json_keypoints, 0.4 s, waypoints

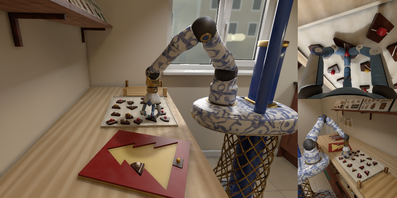R 448 4 20, -1 1 -100, 73 -69 -1, 10, tips 0 -13 132, 11 6 133, -11 6 132. Base. Camera 525 908 435, -6 -95 -32, -100 6 2
{"arm": {"points": [448.6, 3.0, 140.1, 437.2, 13.9, 20.2, 458.8, -6.6, 20.0], "thumb": [0.0, -13.4, 132.3], "index": [10.9, 5.9, 132.6], "middle": [-11.1, 6.5, 132.1]}, "base": [0.0, 0.0, 0.000]}

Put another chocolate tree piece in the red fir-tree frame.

{"arm": {"points": [448.0, 9.1, 163.9, 440.2, 16.7, 44.0, 454.7, 2.9, 43.8], "thumb": [0.0, -11.2, 131.1], "index": [6.9, 4.2, 130.3], "middle": [-8.7, 4.5, 130.4]}, "base": [-1.1, -0.1, 0.000]}
